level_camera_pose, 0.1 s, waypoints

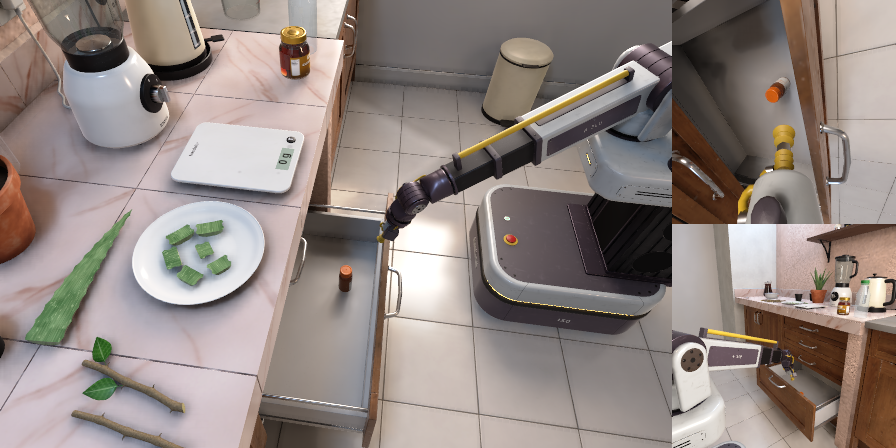R 145 983 771, -33 94 4, 93 33 -14, 40. Camera 1424, 1 77 64, 100 -2 0
R536746443467594504593533486040

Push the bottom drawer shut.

R537746443466594504593534486040
